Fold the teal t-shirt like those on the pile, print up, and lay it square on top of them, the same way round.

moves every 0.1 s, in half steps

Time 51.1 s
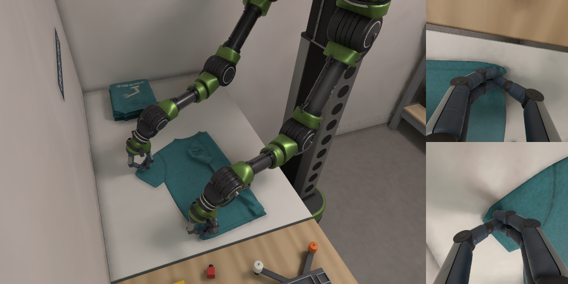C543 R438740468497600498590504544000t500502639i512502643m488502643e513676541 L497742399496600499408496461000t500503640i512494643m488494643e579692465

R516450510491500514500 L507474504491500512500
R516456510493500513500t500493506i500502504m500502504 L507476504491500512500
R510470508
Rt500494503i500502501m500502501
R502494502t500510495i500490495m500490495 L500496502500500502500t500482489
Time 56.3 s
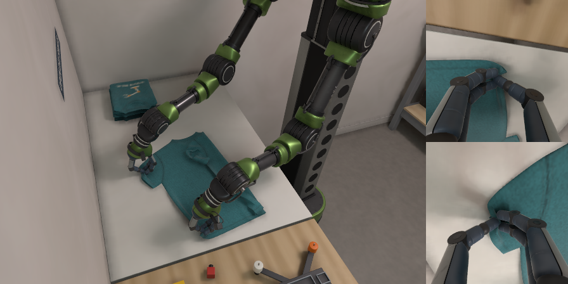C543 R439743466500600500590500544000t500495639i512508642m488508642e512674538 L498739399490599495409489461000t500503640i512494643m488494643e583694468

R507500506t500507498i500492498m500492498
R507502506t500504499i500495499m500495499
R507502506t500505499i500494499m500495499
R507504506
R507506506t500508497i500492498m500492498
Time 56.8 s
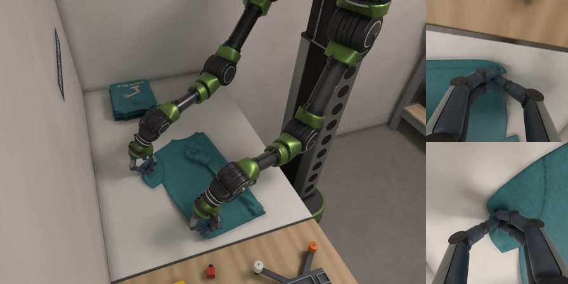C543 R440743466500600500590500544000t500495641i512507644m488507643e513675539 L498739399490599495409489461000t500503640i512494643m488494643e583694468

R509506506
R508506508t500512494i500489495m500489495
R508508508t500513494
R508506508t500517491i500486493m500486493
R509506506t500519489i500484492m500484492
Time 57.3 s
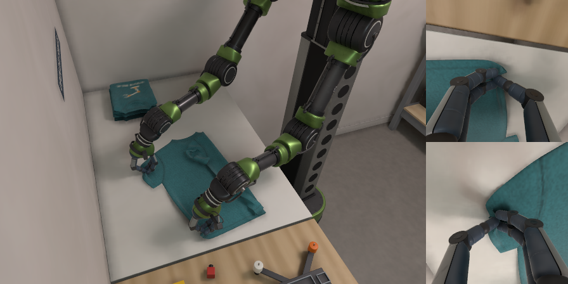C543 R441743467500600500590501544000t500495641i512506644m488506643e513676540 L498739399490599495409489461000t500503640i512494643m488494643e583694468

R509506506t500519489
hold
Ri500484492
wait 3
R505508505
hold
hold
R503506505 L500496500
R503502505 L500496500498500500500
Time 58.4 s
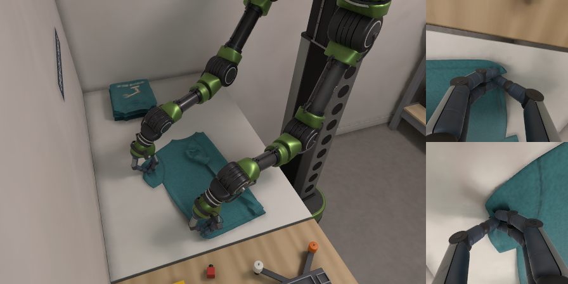C543 R442743467499600500590501544000t500495641i512506643m488505643e514677540 L498739399490599495409489461000t500503640i512494643m488494643e583694468

R503498505500500500500 L500492500498500502500
R505492505497500503500 L502492502
R505484505497500505500 L505488503497500505500
R507476504496500507500 L507486506494500507500
R507466506494500509500t500519489 L509484506494500509500
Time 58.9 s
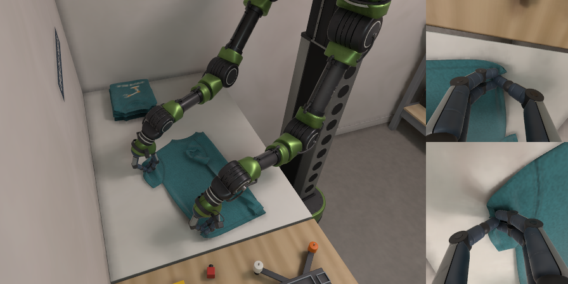C543 R442741468497600499590503544000t500495641i512506644m488505643e516679542 L498737399488599493409486461000t500503640i512494643m488494643e584695469

R511464507493500511500m500484492 L511484507494500509500
R514458509491500514500i500483492 L511482507493500511500
R520456513491500514500 L512482509493500513500
R523454515490500516500t500520488 L514480509493500515500
R525454516492500517500i500483491 L516480510491500514500
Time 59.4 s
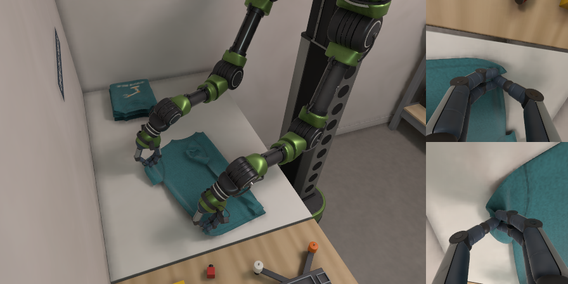C543 R445733469488599493589514543000t500495641i512505644m488505644e522685548 L500734400480597489410477462000t500503640i512494643m488494643e589697472

R531458519492500517500 L518482510491500514500
R534460520491500514500 L520484511491500514500
R538464523491500514500 L520486511493500515500
R537466525490500516500 L520488513493500515500
R541468526490500516500 L520490513493500515500
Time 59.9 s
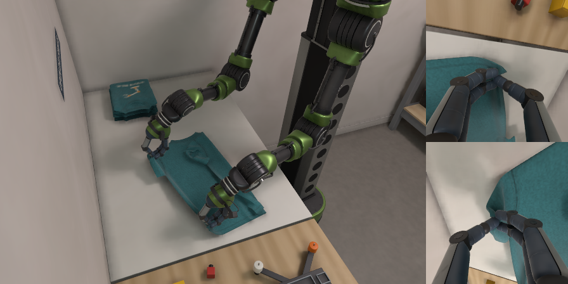C543 R451726472477597487587526542000t500495641i512505644m488505644e530692555 L503731402471594483413466464000t500503640i512494643m488494644e595700478

R543472526490500516500 L522490513491500514500
R545476528490500516500 L522492513491500514500
R547480529492500517500 L522494513491500514500i500517492
R549484529493500515500 L522496513491500512500
R549486529490500516500 L522498513493500513500
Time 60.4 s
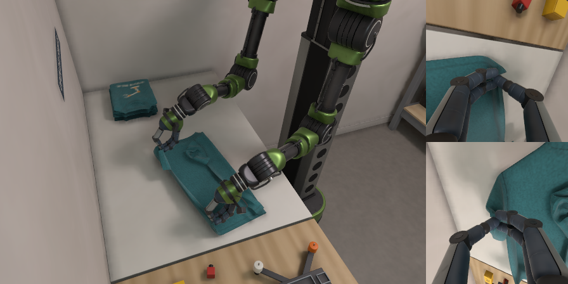C543 R460721477467592481583538540000t500495641i512505644m488505644e540698565 L507730404462590478417456466000t500503640i512494644m488494644e602701484

R549492529490500516500 L522498511493500515500
R551496530490500516500 L522502513493500515500
R551500530490500516500 L520502513491500514500
R549504529491500514500 L520504513491500514500
R547508529490500516500m500483491 L520506511491500514500
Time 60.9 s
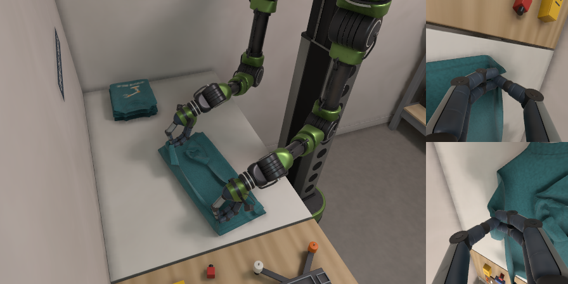C543 R469720483457587475578550537000t500495641i512505644m488505644e549701576 L511730406453584473421446469000t500503640i512494644m488494644e608702490

R547510527490500516500 L520508511491500514500m500516492
R545514527490500516500 L518510510491500514500
R543518526490500516500 L518510510493500515500t500482489
R540522523490500516500 L516512510493500515500
R538526523490500516500 L517514508493500515500
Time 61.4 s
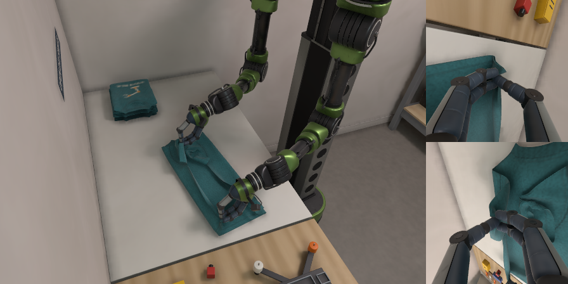C543 R478723488447579470572561533000t500495641i512505644m488505644e556702588 L514732407445577468427437472000t500502640i512494644m488494644e613702496

R534528520490500516500 L514516509491500514500
R533532520493500515500 L513516507491500514500
R529534517493498515500 L511516507491500514500
R524534513490498516500 L511516505493500515500
R520534513491500514500 L509516504493500513500
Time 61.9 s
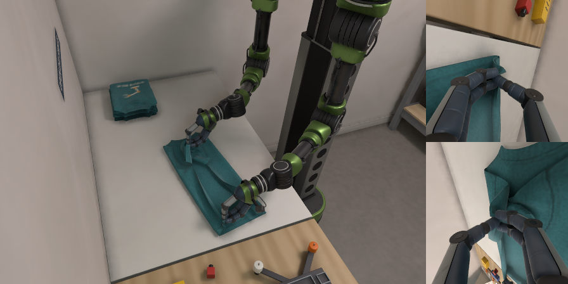C543 R483729491440572466566569530000t500496641i512505644m488505644e559702597 L516735409438571465433430476000t500502640i512494644m488494644e616702500

R516532510491500514500 L509516504493500513500
R511530507493500513500 L505514503493500511500
R509526504493500511500 L506512501494498509500
R505522503496500509500 L504510501494498507500
R503516503496500507500 L502506500497500505500
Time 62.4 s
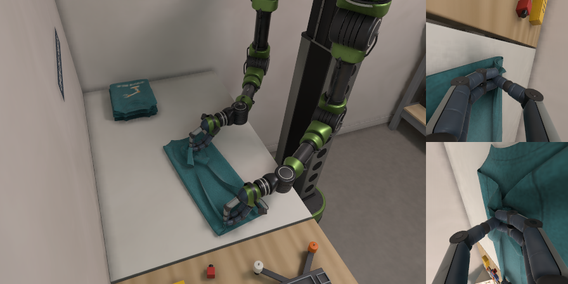C543 R486735492434564462559577526000t500496641i512505644m488505644e559702599 L517738409433564461439423479000t500502640i512494644m488495644e617702502

R503510503 L502504500497500505500
R502508502497500503500 L502502500
hold
hold
hold
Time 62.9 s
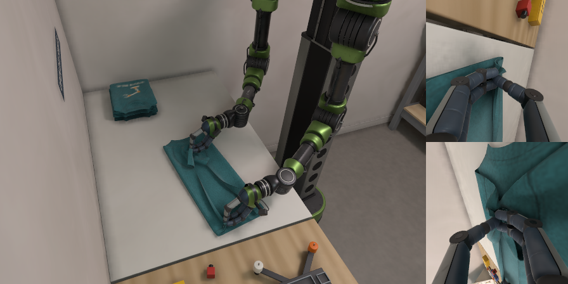C543 R486737492432562461557578525000t500496641i512505644m488505644e559702600 L517739409432562460441422480000t500502640i512494644m488495644e617702502

hold
hold
R505498503 L503498503
R507498504 L507498506
R513498507 L511498507
R515498507 L515498507
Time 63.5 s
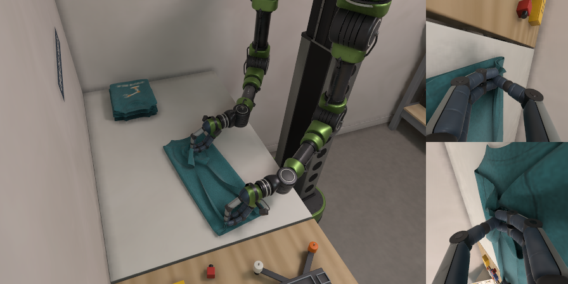C543 R487737492432562461557578525000t500496641i512505644m488505644e559702600 L518739409432562460441422480000t500502640i512494644m488495644e618702502

R516498510 L517498508m500516491
R516498510 L516498510502500500500
R514498509 L514498509
R513498507 L513498507
hold
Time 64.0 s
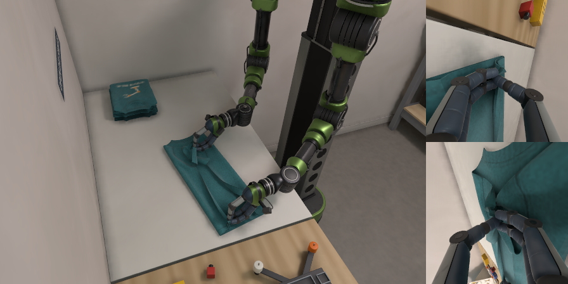C543 R489737494432562461557578525000t500496641i512505644m488505644e560702602 L521739411432562461441422480000t500502640i512494644m488495644e619702504

hold
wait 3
R505496503t500515492i500487494m500487494 L505496503t500487493i500513494m500513494
R511494507500500502500t500512494i500489495m500490495 L509494506498500500500t500489495i500511495m500510495
R515492507t500507497i500493497m500494497 L513494507t500494498i500507497m500506497
R514492509t500496502i500503501m500503501 L515494507t500506503i500498501m500497501
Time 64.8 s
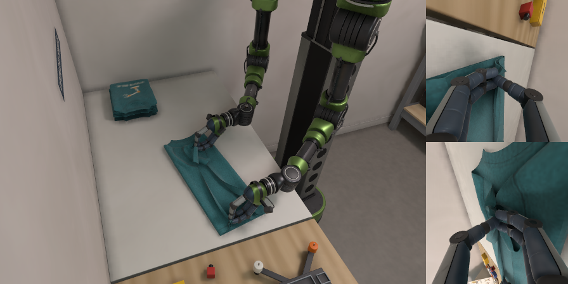C543 R490736494432562461557579525000t500495641i512506644m488505644e560701603 L522739411432562461441422480000t500502640i512493644m488494644e620701506

R518492510503500497500t500488504i500510502m500510502 L518492510503502497500t500514505i500491502m500490502
R522490513507500489500t500486504i500511502m500511502 L522490511506502491500t500515504i500490502m500490502
R526490514511500480500t500490503 L524490513510500482500t500511503
R529492517516500475500t500496501i500503501m500504501 L525492516514500474500t500504501
R533494520519500469500i500501500 L527494516517500469500i500499500
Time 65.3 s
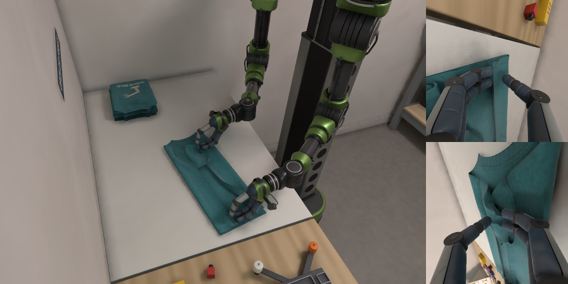C543 R495735497437569464563572528017t500482645i512517647m488517646e560701606 L526737413437569464435428477017t500518646i512484647m488484646e621701508

R534496520520500466500 L531494517520500466500
R538496521521500462500 L533496518521498462500
R538496521521500462500 L535496518523498462500
R538494521520500464500 L535494518521498462500
R538492521520498466500m500499500 L535492516520498464500
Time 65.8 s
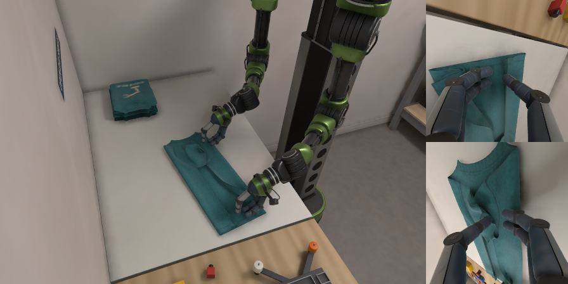C543 R502735501456586475578550536018t500482645i512517647m488517647e560701606 L532737417456586475419450469017t500518646i512483647m488483646e621701507

R536486520520498467500 L531486515520498467500
R531480517517498469500 L528480512517498469500
R526474514516500475500 L522474511514498474500
R518472510513500480500 L516472510511500478500
R511478507509500488500 L511480507
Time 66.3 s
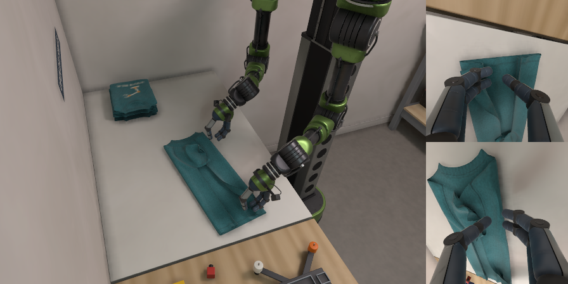C543 R508732504473595485586531541018t500482645i512517647m488516647e559702602 L538734420473595484412469464017t500518646i512483647m488483646e618702503

R505488503504500493500 L507488504506500493500
R503494503
L502496502
hold
hold
R504496501498502500500 L500496500
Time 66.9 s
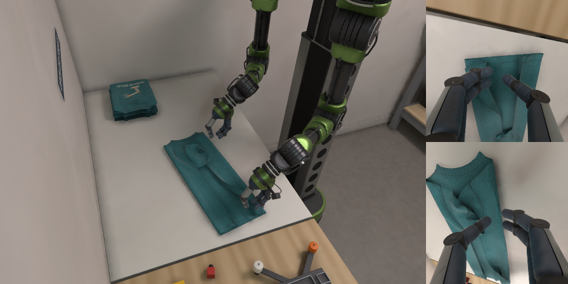C543 R509730505477597487587526542017t500482645i512517646m488516647e559702600 L539732420477597487411474463017t500518646i512483647m488483646e617702502

R508494500497502497500 L500494500
R511496498493506494500 L500490500
R509498496490508492500 L500486502
R510498492487514487500 L500480502
R511498486482518482500m500501500 L497474503
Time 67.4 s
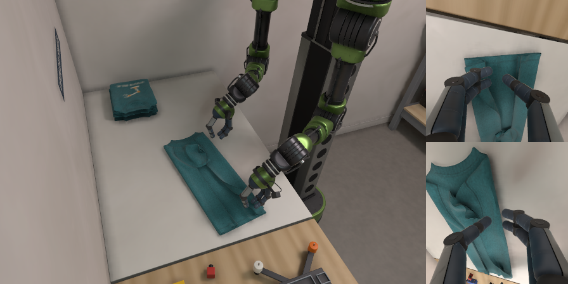C543 R511729504481597483590524537017t500482645i512517647m488516647e559702601 L538730420477597487411474463017t500518646i512483647m488483646e617702501

R512496482478522479500 L497472503
R513494478475526474500 L495470505
R512492474470530471500 L493474505
R511488470466536468500 L491478504
R511486468465540465500 L486484507500502500500
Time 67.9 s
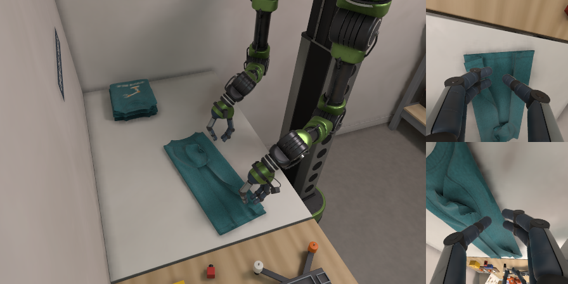C543 R513728499493595468598512516018t500482645i512517647m488517647e559702599 L537725421477597487411474463017t500518646i512483647m488483646e616702500

R509482467463542463500 L481488510498504500500
R505480468464544461500 L477490513498512498500
R501476467464544461500t500499500i500501500 L471490518499518496500
R497474469466544462500 L467490521499522496500
R494472470466546462500 L461492526499524496500
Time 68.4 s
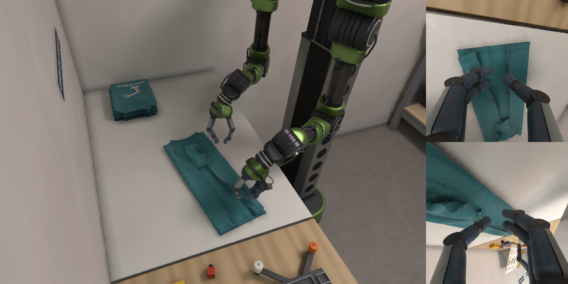C543 R514724492504584446598486486019t500481645i512517647m488517647e559702596 L532724423478597488408476471017t500518646i512483647m488483646e614702497

R490472471468546462500 L457492527499524496500
R487472475467548464500m500501500 L452492532499526496500t500501500i500499500m500499500
R482472478469548464500 L449492534499526496500
R480472479469548462500 L447494537499526496500
R476472480469550462500 L446494539499526496500
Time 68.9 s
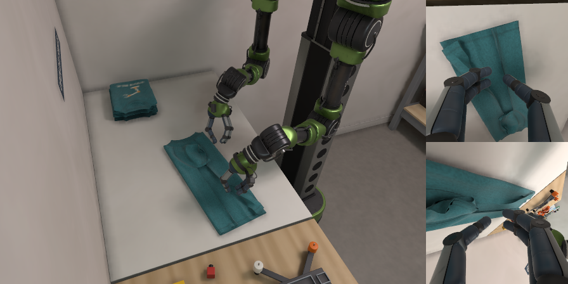C543 R511719486502568427582457462020t500481645i512518647m488518647e558702594 L522722429480597491403479487019t500519646i512483647m488483646e609702492

R473472484471550463500i500501500 L446494541501526496500
R470474487471550463500 L445494543501526496500
R467474491473550463500 L443496545499524496500
R465476492473550463500 L443496545499524496500
R464478496475552464500t500499500m500501500 L442496547499524496500t500501500i500499500m500499500
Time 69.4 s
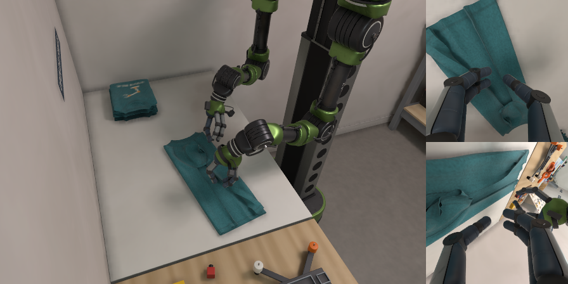C543 R506714482492555417555433450020t500481645i512518647m488518647e557702591 L512722437481598493402482503019t500519646i512483647m488482646e603702488

R463482500477552464500 L444496547499526494500
R460484503477552464500 L446496547499526496500
R460486505477552464500 L448496548499526496500
R459488509480552463500 L450498548501526496500
R461492512480552463500 L453498547501526496500
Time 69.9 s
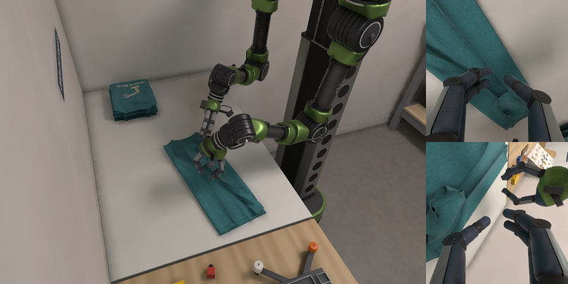C543 R496710482472545415513414450022t500480646i512519647m488519647e556702589 L500721447484599496403486522021t500520646i512482647m488482647e595701485

R460496516482552463500 L455498547499526496500
R461500518482552463500 L459498546499524496500
R463502520484552462500t500499500i500501500m500501500 L461498547499524496500t500501500i500499500m500499500
R464504523484552462500 L463498547499524496500
R466508525486552462500 L463498547499526496500
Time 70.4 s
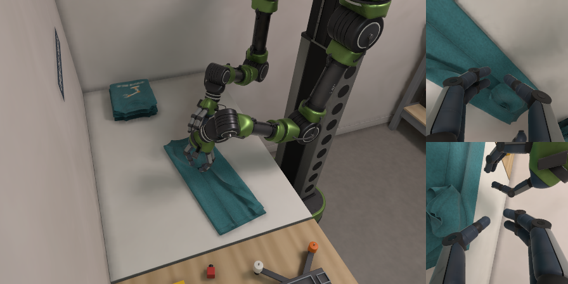C543 R488710486454544423474410464023t500479646i512519647m488519647e555702588 L491721456487599498408489538022t500520646i512481647m488481647e588699484

R469510528488552462500 L463500547499526496500
R471514530488552462500 L463500547501526496500
R474516533490552463500 L462500549501526496500
R476518534490552461500 L462500549501524496500
R480520534490552461500 L462502549499524494500
